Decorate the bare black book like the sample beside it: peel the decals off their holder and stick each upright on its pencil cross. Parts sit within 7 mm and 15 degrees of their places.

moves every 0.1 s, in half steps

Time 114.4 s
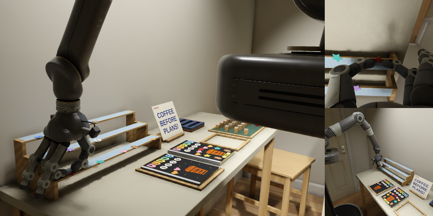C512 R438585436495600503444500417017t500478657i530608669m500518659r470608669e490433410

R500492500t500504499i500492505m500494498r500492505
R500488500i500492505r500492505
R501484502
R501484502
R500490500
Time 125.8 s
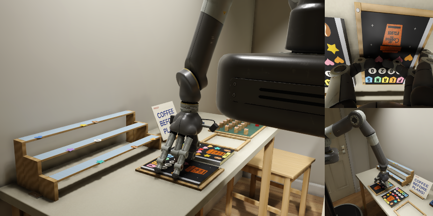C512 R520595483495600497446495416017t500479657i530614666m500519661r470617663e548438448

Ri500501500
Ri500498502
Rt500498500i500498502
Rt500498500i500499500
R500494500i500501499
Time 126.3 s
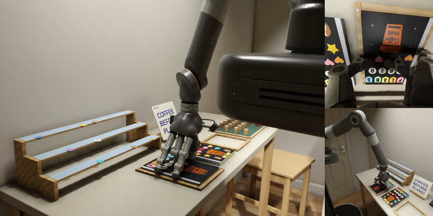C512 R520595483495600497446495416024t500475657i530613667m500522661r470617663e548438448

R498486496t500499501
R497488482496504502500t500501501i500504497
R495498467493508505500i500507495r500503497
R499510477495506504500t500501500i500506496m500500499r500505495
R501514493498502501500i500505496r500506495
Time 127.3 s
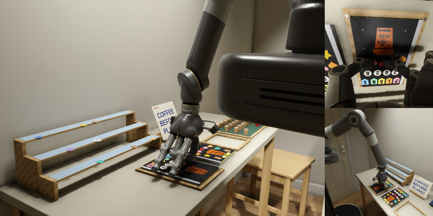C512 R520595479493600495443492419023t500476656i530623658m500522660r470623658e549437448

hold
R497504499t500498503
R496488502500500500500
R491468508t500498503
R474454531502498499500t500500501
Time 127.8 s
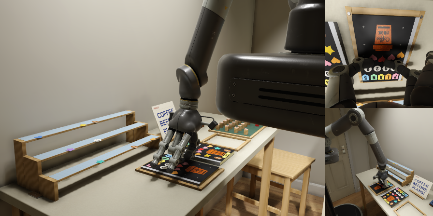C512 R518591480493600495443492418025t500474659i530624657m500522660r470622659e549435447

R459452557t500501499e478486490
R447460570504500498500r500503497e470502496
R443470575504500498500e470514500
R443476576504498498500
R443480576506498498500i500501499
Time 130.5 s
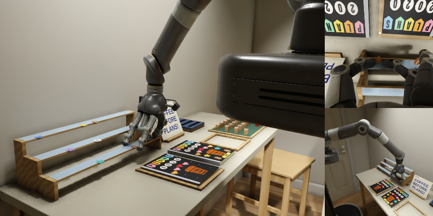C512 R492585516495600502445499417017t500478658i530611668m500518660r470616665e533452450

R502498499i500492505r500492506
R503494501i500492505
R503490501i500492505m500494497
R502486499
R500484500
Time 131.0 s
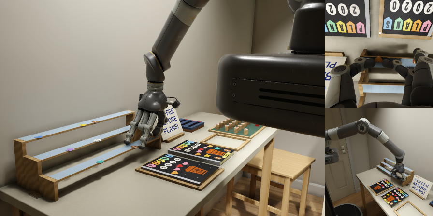C512 R492582516495600503445500417017t500479658i530600674m500518660r470609670e534450449

R500490500
hold
hold
hold
R512484488i500500499m500495498
R527472476t500503498i500502499m500496498r500501499
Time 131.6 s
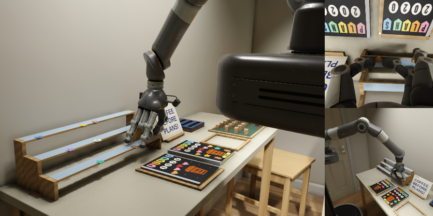C512 R493581515496600503444500417017t500479658i530599675m500518660r470609670e534447448

R552482458498502501500i500503498m500496499r500502498
R572504439496502500500i500504498m500497499r500504497
R580520433496500500500t500502499i500504497r500507495
R578528434496500500500i500505497r500509494
R577536436496502500500i500506496r500508494
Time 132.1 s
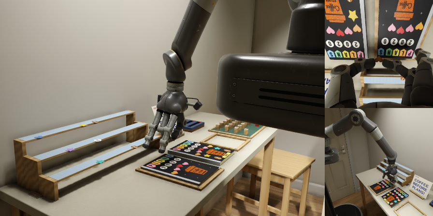C512 R512582500495600501444498417017t500479658i530604672m500519660r470610669e545435446

R571542441496502500500i500505497
R558544451496500500500i500504497r500505496
R543544464496500502500i500503498
R524536481i500503498
R508528494
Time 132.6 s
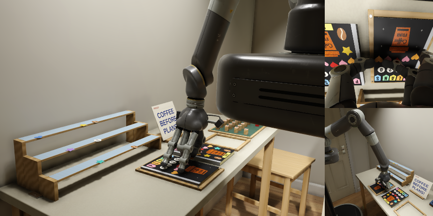C512 R525593488494600498443495418017t500479658i530610668m500518660r470613667e553437449

R501514497499500498500i500502499r500505496
R499504498
hold
hold
Rt500501500m500498499r500503498
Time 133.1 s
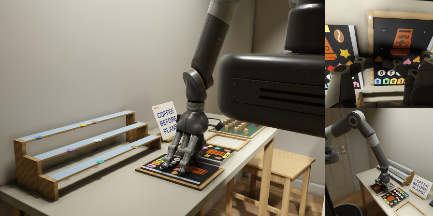C512 R526595487495600497443495418017t500479658i530613666m500519660r470614666e552439449

Rm500499500r500501499
Rt500499500m500501500r500499500
Rt500498500m500502500r500499501
Rt500496500m500504500
Rt500495500m500504500
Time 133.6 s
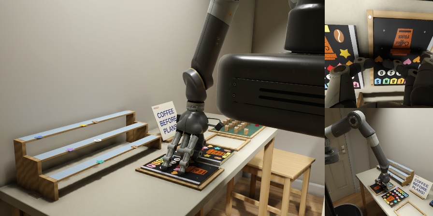C512 R526595487495600497443495418020t500478658i530613666m500520660r470615665e552439449

hold
Rm500502500
Rt500499500
hold
hold
R500492500
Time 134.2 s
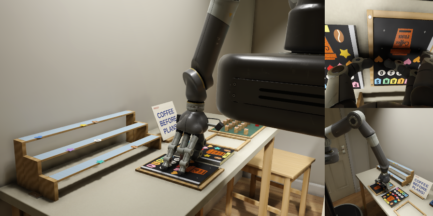C512 R526595487495600497443495418027t500474658i530613666m500523660r470614666e552439449

R499486498500500500500
R497490482496498502500i500503498r500503498
R494498466495498504500i500507494r500507495
R497508473i500509493
R501514491498500501500i500508493r500507494
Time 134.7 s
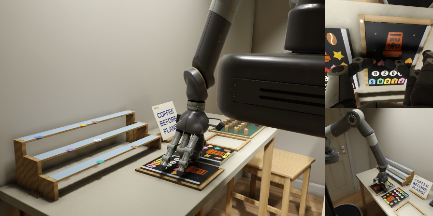C512 R525595482493600495444492418027t500474658i530619661m500524660r470619662e554437448

R500514500i500506495r500505495
R500508500r500505496
R499508498r500504496
Rt500499502
Rr500504496
Rt500499503r500505496
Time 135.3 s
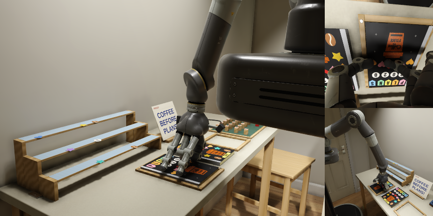C512 R525595482493600495444492418025t500475656i530624658m500524660r470620661e553438449

R497502499t500498503
R493486499t500498504r500504496
R485468500t500498503r500501499
R458452503500500500500t500499501
R427446503502500499500t500501499i500501499e453466477
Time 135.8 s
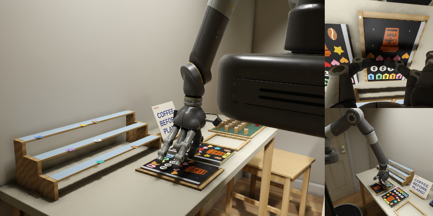C512 R520589483493600495444492418028t500473660i530624658m500524660r470625657e552433447

R411448505e441470475
R408450504502500499500
R408454504502500499500
R409456506t500500499
R405460506502498499500
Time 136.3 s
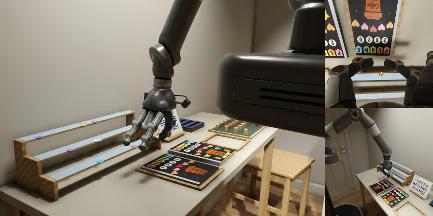C512 R495575484494600497444494417027t500474658i530624657m500524660r470624657e536427440

R405462506504500498500
R407462505
R404464504503500501500
R403466507504500500500
R403470507
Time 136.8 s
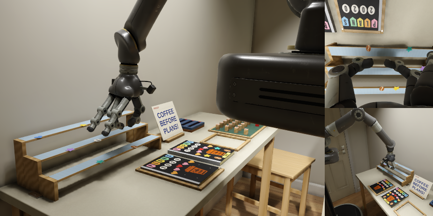C512 R468565487495600500444497417027t500474658i530624657m500524660r470624657e522428435

R402472505502498499500
R402476505502498499500
R403484507504500500500
R408494504
R427512503502500499500
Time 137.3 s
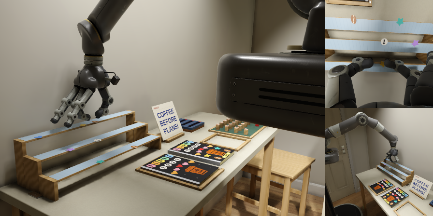C512 R441560488496600502444499417027t500474658i530624657m500524660r470624657e507438431

R450528504502500499500
R476530504503500501500
R494524502
R500512500
hold
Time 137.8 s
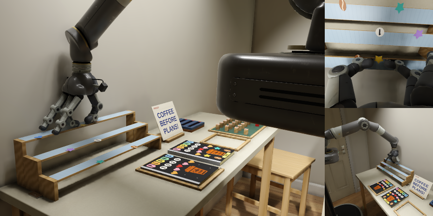C512 R434565489496600503444500417026t500474658i530625657m500523660r470624657e502447431

hold
Rt500505501m500496501
hold
Rt500504500
Rt500499500m500500501
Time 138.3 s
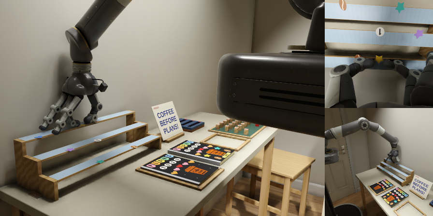C512 R434565489496600503444500417020t500477658i530625657m500520660r470624657e502447431

Rt500500499i500498502m500497499r500499501
Rt500502498i500495505m500494497r500494505
Ri500493506r500493506
Rt500504499i500492506m500494498r500493506
R502504499i500492506r500492506
R502502499i500492506r500492506
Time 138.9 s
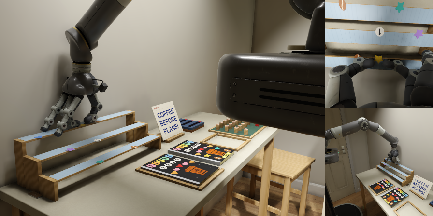C512 R434565489496600503444500417020t500477657i530616664m500520660r470619662e502447431

R502500499i500492505r500492506
R502498499i500492505r500492506
R503494501i500492505m500493497
R503492501i500492505r500492506
R503488501i500492505r500493505
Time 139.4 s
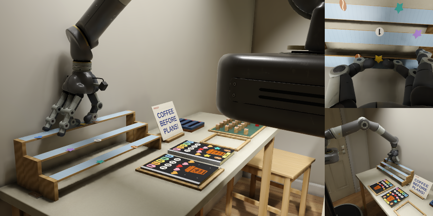C512 R434564489496600502444500417020t500477658i530604672m500520660r470612668e502446431

R500484500
R500486500i500496502r500498501
R499494498
hold
R500500500i500498500r500498501
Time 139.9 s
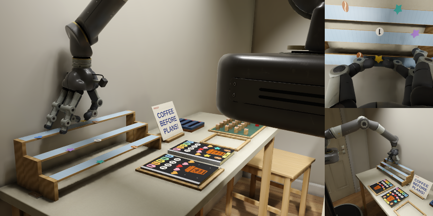C512 R434562489496600503444500417020t500477658i530597675m500519660r470607671e503444430

Rr500496502
R510492498i500498500m500495498
R523480492t500503498i500502499m500496498
R548478484i500505498m500496499r500499500
R579494475498500501500i500507497m500497499r500500499
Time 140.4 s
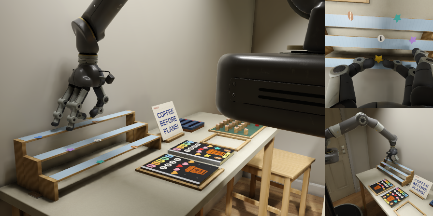C512 R442558486496600503444500417020t500477658i530598674m500520660r470603673e506437430

R597512472t500502499i500508496r500502498
R603522471497500499500i500507496r500505497
R600528468i500507496r500506497
R596532470497500499500i500506497r500505497
R596536470496500500500i500505497r500504498e538480508
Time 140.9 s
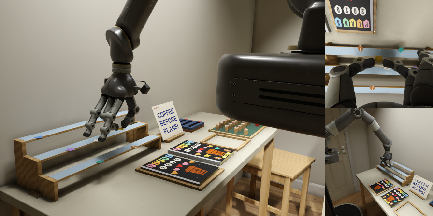C512 R470566477495600501444498417020t500477658i530609669m500520660r470608669e520424431

R597540472r500503498
R595542472i500502499
R594542471497500499500
R594544471i500501499r500501499
R592546471498498501500i500501499
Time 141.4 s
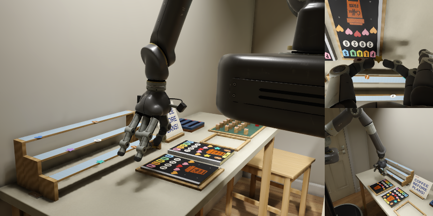C512 R496578469495600499444497417020t500477658i530611667m500520660r470611667e531422434

R589550473r500501499
R587552474497500499500r500501499
R575552477
R558548482498500501500
R538540486
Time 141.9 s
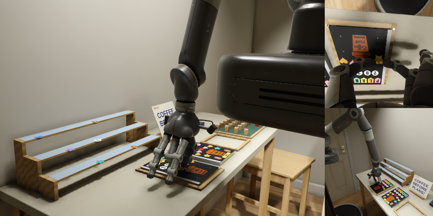C512 R516592462495600497445495417020t500477658i530613667m500520660r470612666e540428441

R519532494
R506522498
hold
hold
Rt500501500m500497498
Rt500501500m500499499
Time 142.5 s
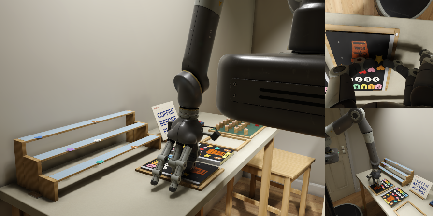C512 R518595462495600498445495417020t500477657i530613667m500520661r470612666e540431443

Rt500499500m500501500
Rt500497500m500502500
Rm500503500
hold
Rt500497501
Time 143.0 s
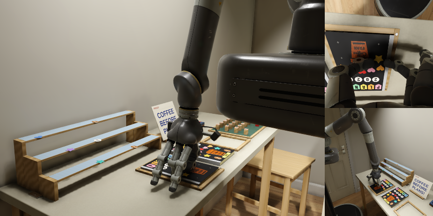C512 R517595462495600497445495417025t500476657i530613667m500523660r470612666e539431443

hold
hold
R501494502t500497501
R499488498498500501500
R497490482496502502500t500500501i500504497r500504497
R495498467494502502500i500508494r500508494
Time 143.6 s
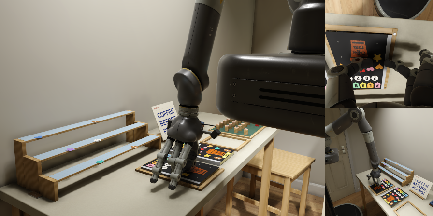C512 R517594460494600496445494417028t500473657i530613666m500524660r470613666e541430443

R495506474i500509493r500509494
R499514492i500508494r500507495
R500514500498500501500i500505496r500505496
R500510500i500503497
Ri500501499
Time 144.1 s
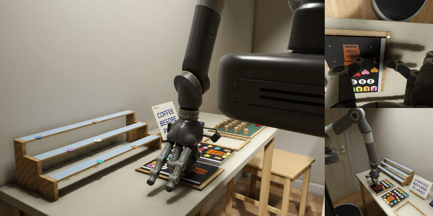C512 R517595457493600495444492417025t500475656i530624658m500524660r470623658e541431444

hold
Rt500498503
Ri500504496
R497504497
R492488497t500497504
R480472498501500502500
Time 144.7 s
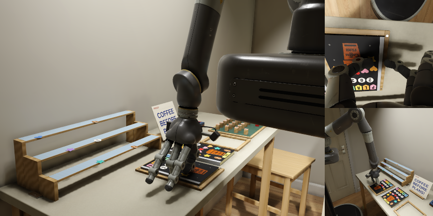C512 R515593457493600495444492417027t500474659i530622660m500524660r470624657e541430443

R451462502t500499501
R420462502502500499500t500501499
R403468502503500497500t500501498r500501499
R397472503504500498500
R399476502504500498500e433496466
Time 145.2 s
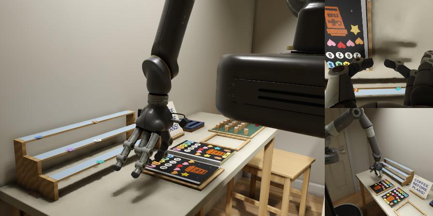C512 R492584458494600497444495417027t500474658i530622660m500524660r470625657e528425435

R401480503504500498500e433500466
R399484502e438506468
R399486502504500500500e442512471
R401492503
R408498503504500498500
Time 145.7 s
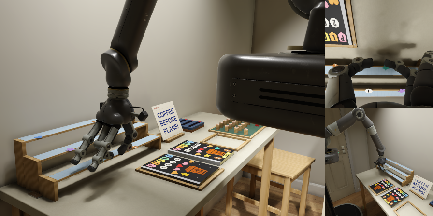C512 R464581459495600500444498417027t500474658i530622660m500524660r470625657e511427427

R423510503504500498500
R444520500
R470524500503498501500
R492522501
R500514500
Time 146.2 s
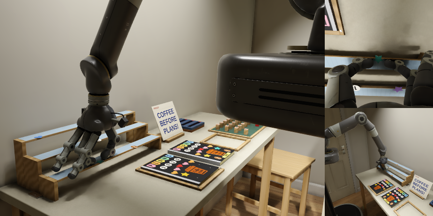C512 R453585459496600502444500417026t500474657i530622660m500523659r470625657e502435425

R503506501
hold
Rt500500501
Rt500503501i500503497m500497501
Rt500504501m500496501
Rm500496501
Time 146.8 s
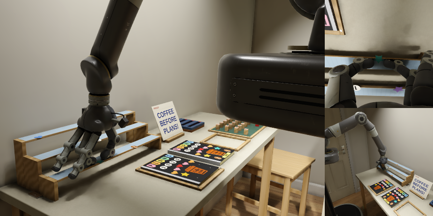C512 R453585460496600503444500417021t500476657i530621660m500521659r470625657e502435425

Rt500504501m500496501
Rt500499500m500499500r500499501
Rt500501499i500501499m500496498r500496504
Rt500502498i500496503m500494497r500493506
Ri500493505m500495498r500493506
Rt500503499i500493506m500494498r500492506
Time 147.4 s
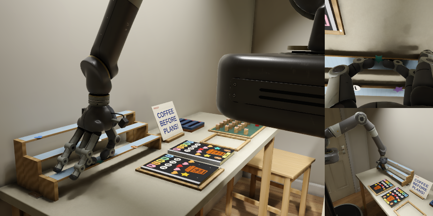C512 R453585460496600503444500417021t500476657i530614666m500520659r470620661e502435425

R502502499i500496503r500492506
R502500499i500498501
R502498499t500504499i500498501r500492506
R503496501i500497502r500492506
R503494501i500495503r500492505
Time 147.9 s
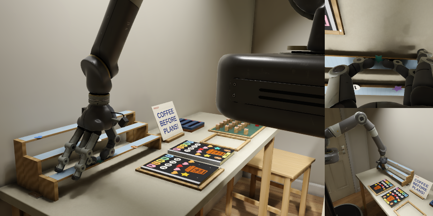C512 R453585459495600502444499417020t500476658i530608670m500519660r470614665e502434425

R503490501r500492505
R502486499i500497502r500492505
R500484500i500497501r500492505
Rr500492505
hold
